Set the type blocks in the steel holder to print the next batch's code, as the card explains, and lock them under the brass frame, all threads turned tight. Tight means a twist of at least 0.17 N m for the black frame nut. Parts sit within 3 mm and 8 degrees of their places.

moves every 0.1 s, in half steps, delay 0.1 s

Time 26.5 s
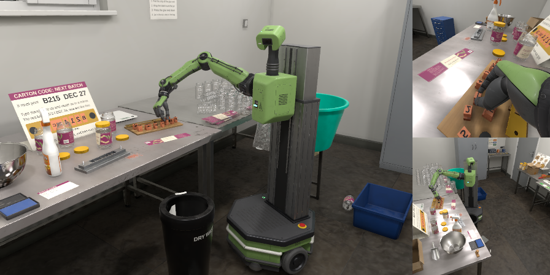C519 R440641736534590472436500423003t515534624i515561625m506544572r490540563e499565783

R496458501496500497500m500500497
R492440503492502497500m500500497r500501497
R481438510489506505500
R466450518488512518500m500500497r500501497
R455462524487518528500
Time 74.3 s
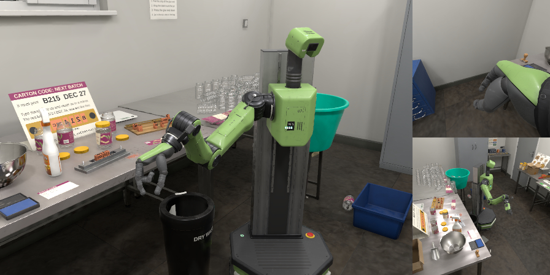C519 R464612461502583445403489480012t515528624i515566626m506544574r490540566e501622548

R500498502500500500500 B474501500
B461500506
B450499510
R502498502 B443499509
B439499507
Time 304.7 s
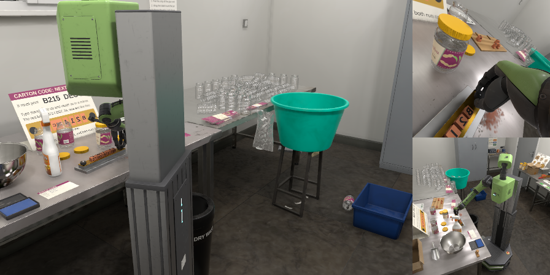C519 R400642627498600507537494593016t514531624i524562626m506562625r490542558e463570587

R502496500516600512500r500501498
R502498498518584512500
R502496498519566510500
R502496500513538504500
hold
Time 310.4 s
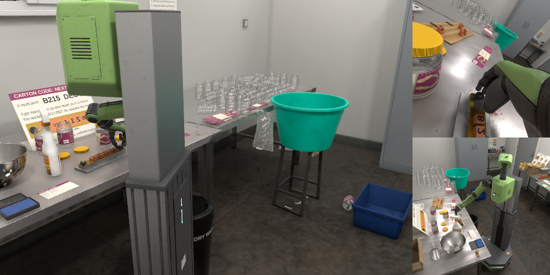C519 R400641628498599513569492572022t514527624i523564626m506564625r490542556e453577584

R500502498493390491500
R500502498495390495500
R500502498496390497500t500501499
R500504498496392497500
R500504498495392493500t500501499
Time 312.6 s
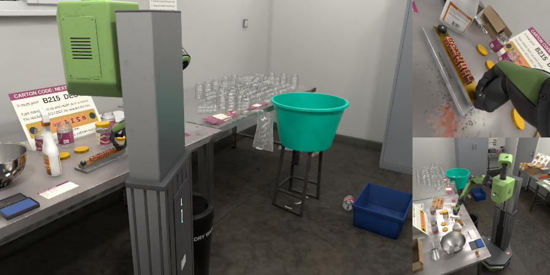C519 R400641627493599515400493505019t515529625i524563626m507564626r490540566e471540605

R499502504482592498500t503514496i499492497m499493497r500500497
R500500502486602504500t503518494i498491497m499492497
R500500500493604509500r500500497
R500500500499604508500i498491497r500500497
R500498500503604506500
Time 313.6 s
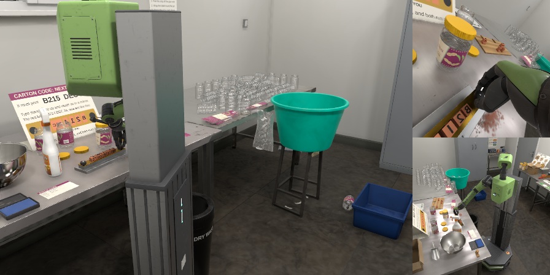C519 R400642627498600507528494596016t515530624i524562625m506562625r490541558e463570587

R502498500516600512500r500501499
R500498498518586512500
R500496498517566510500
R500496500513536506500r499501499
hold
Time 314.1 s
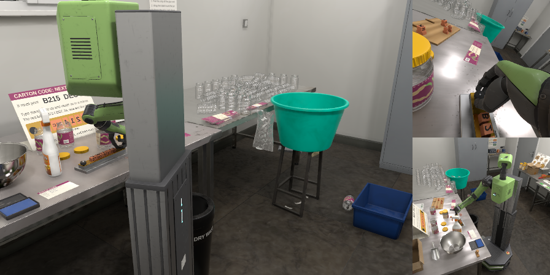C519 R400642627498598521590492544016t515531624i524562626m506562625r490542557e445580581

R502496502502502500500
hold
R500498502500498498500t502512497i499492498m500494498
R500498502496488499500t501504499i500498499m500498499
R500496502492474497500t500499500i500501500m500501500
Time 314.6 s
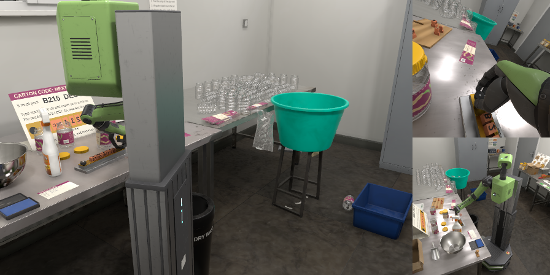C519 R400642627499597523592492539017t514530624i524562626m506562625r489543556e444580581

R502496504485442492500t500498500i500503500m500503500
R501496506480412486500t500498500i500503500m500503500
R500498502484396486500
R502500500488392487500
R502500498493392491500t499501499
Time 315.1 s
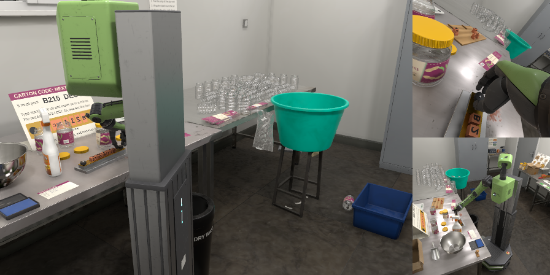C519 R400641628498599510553493584024t515526624i524565626m506565625r489543556e457574585

R500502498495392495500
R500504498496390497500
R500502498495390495500
R500502498497392494500
R500502498499392492500t500501501i500502500r500499503
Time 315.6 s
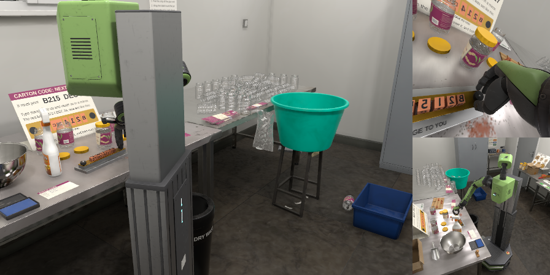C519 R400641627499600504457496590024t514527623i524566626m506566625r489543556e473552597

R500502498507392493500t501501501m500501500r501498506
R502500498514394496500t501500501i500501500r501497507
R506502497519408504500r500499505
R506502497521424509500r500500503
R504500499515456506500
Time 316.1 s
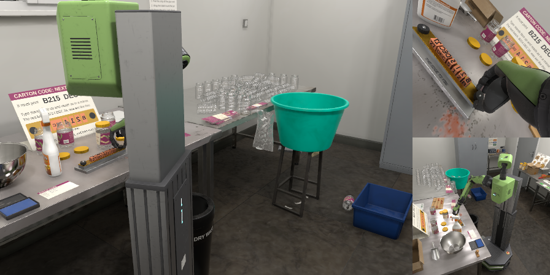C519 R400641627497599512401495515025t515527624i524567626m506566625r490540563e471539605

R502498500r500500501
R500500500500498500500r500500501
Rr500500501
Rr500500501
Rt500505500i500494500m501497501r500500501
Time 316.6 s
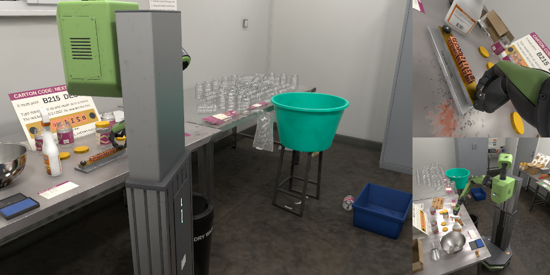C519 R400642627490598517401491495025t515527624i524567626m506566625r490540565e471540605

R500500500498504500500i500493500m501496501
R500500500496510499500t500501500i500493499m500495500
R498500500491528495500t501503499i499497499m500498499
R498502502485548494500t502510497i499495498m500496498r500500499
R496502502481572496500t503517495i498493497m500494497r500500497
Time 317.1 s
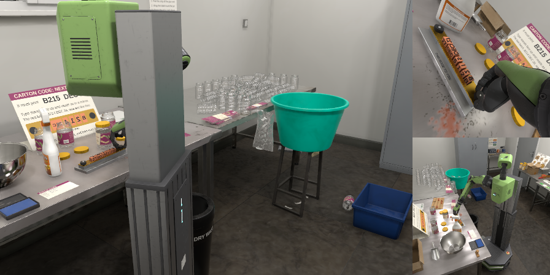C519 R400642627495599513401494510019t514528625i524562626m506564626r490540566e471540605

R498500502482592498500t502518495i498490497m499492497
R498500502486600504500r500500497
R500500502493604507500r500500497
R500498502499604508500
R500498500503604506500r500500497
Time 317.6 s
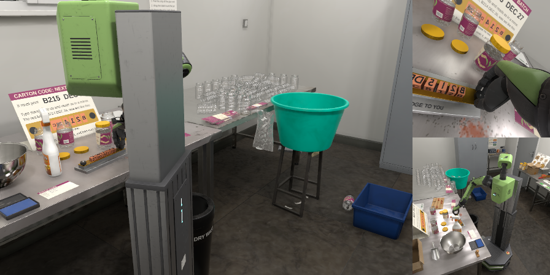C519 R400642627498600503444497583016t514530624i524562626m506562625r490541561e473546601

R500498500504604503500
R500498502504604501500r500501497
R502498502504604503500
R502498502507604507500
R502498502511604511500r500501498
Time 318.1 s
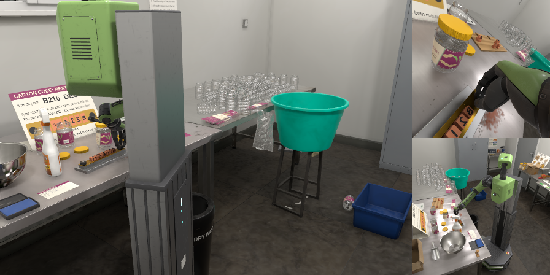C519 R400642627498600507537494593016t514531624i524562626m506563625r490541557e463570587

R502498500516600512500
R502498498517586510500
R502498498517566508500
R504498499513536504500t503515495i498489496r500501500
R504498501506512501500
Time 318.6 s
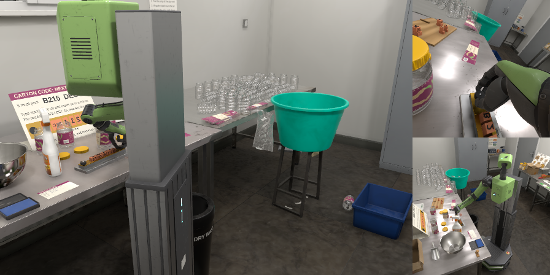C519 R399642627499597522591492540016t513532624i524563626m506564625r490542556e445580581

R504498501502502500500
hold
R502498502500498500500t502512497i499491497m500494498
R502498502498488498500t501504499i500497499m500498499
R504496503493474495500t500499500i500501500m500501500
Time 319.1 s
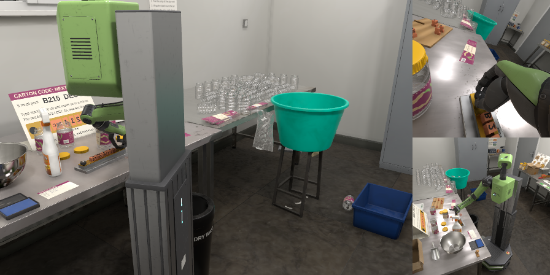C519 R399642627499597523591492540016t513531624i524562626m506563625r490543556e444580581

R505496505487442490500t500498500i499502500m500502500
R503496506482412486500t499498500i499504500m500504500
R502496504484398486500i500503500
R502498502488392487500m500501500
R500500500493390491500
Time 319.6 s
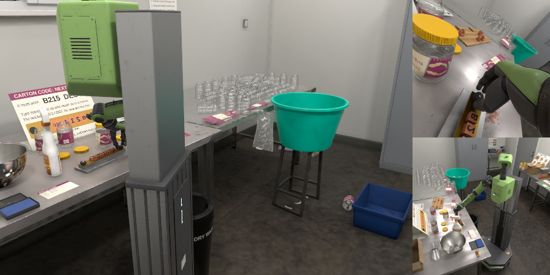C519 R400641628498600509545493589025t514526625i524566626m506567625r490543556e457574585

R500502498495390495500t499501499
R500502498496390497500
R500502500496392497500t499501499
R498502500497392494500
R498500498499390492500t501500500i500501500r500499503
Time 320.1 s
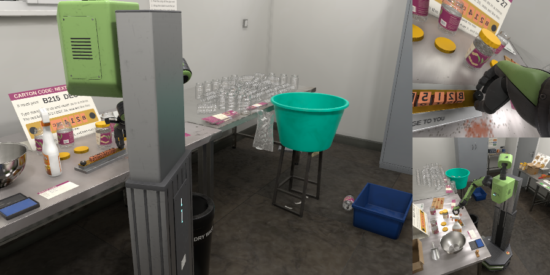C519 R400641628499600503448496585024t513527624i524566626m506567625r490543556e473552597

R500500498507390493500
R502500498516394496500r500498504
R504502498521406503500r500499505
R506500497521424509500i500499499m501500500r500499505
R504500498513458508500r500499505
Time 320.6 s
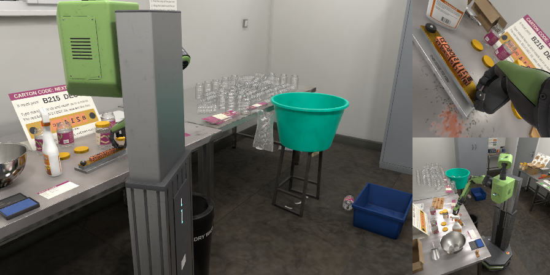C519 R400642627494599514401493508025t514527624i524567626m506567625r490541562e471540605

R502500498504486503500t501500501
hold
Rr500500501
hold
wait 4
R500500500500504498500t500506500i500496500m500495500
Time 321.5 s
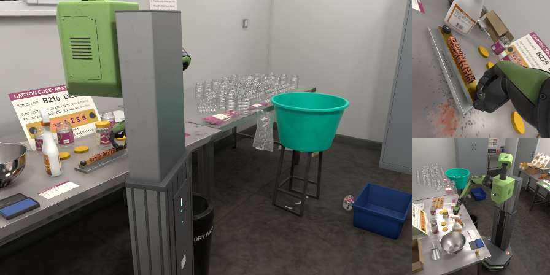C519 R400642627490598517401491495024t515527625i524566625m507567625r490540566e471540604

R500500500498510498500
R498500502492526497500t500503500i500496500m500498500
R498500502485546494500t502505499i499500500m500498499
R496502502481572494500t503512497i499497499m499495498r500500498
R499500504480592499500t503514496i499496499m499494498r500500497
